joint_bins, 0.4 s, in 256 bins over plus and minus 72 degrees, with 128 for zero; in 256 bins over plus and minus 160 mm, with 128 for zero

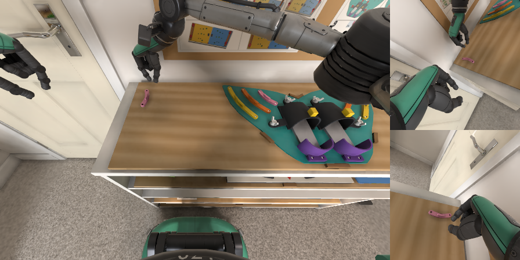R joints 105 10 -89 71 96 -54 -5, 574 139 104, 0 2 -100, 41 91 2, 1, tips 15 35 125, 16 58 126, 7 43 74, -10 40 66, -21 39 59. L joints 96 101 -64 123 107 -70 -7, 422 344 186, 0 1 -100, -85 52 1, 8, tips 15 -30 124, 16 -63 126, 7 -44 74, -10 -40 66, -21 -39 60. Torso joints 175. Base. Head 0 43. Camera 172 0 387, 57 0 -82, 0 -100 0

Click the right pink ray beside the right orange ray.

119 112 138 100 141 116 81 3 128 128 128 128 128 128 128 128 128 128 128 128 128 128 128 128 128 128 128 128 128 128 20 128 128 128 128 128 128 128 128 128 128 128 128 128 128 128 128 128 128 128 128 128
